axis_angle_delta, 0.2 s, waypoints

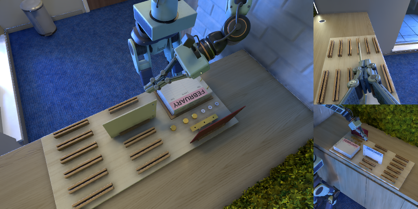R 448 -302 257, -13 -84 -53, -97 0 24, 0. Base. Camera 716 -445 687, -41 26 -87, 49 87 3

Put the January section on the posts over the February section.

position: 0.0 -0.6 -1.3; rotation: 0.02 -1.00 0.00 2.5; gripper: 2.6
